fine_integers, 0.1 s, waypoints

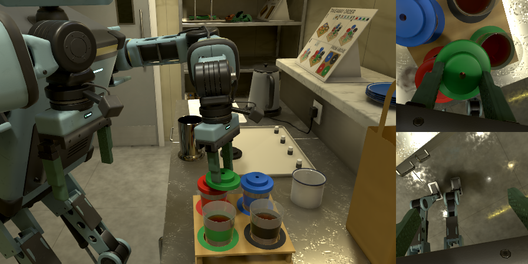R 339 -242 255, 0 0 -100, 0 -100 0, 110. L 524 -31 169, 12 -4 -99, -26 -97 1, 45. Base. Camera 662 -598 517, -30 87 -40, 95 32 -1
33940,-24173,25454,31412,1,-8,11000,52432,-3086,16940,30824,-4040,1985,4477,0,0,0

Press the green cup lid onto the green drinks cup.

33934,-24175,25416,31416,3,-10,11000,52390,-3100,17006,30806,-4051,2014,4261,-46,5,-5
